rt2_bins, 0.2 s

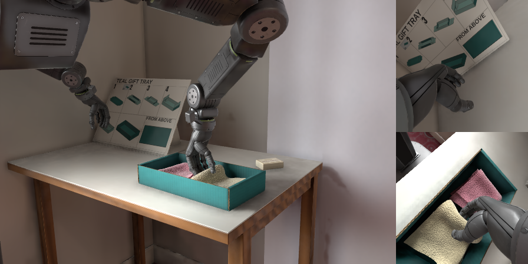R 429 -190 788, -7 -55 -83, 11 82 -56, 32, tips 12 17 104, 18 62 105, 4 62 106, -10 62 102, -23 64 92. L 526 317 853, -9 0 -100, -100 -4 9, 43, tips 12 -12 105, 18 -67 105, 3 -68 105, -11 -68 102, -24 -69 92. Base. Camera -332 -656 1082, 82 53 -20, 54 -84 -1

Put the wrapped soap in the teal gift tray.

0 128 132 136 131 127 128 139 128 127 128 128 129 128 128 129 128 128 129 128 128 129 128 128 128 128 128 128 128 118 128 128 128 128 128 128 128 128 128 128 128 128 128 128 128 128 128 128
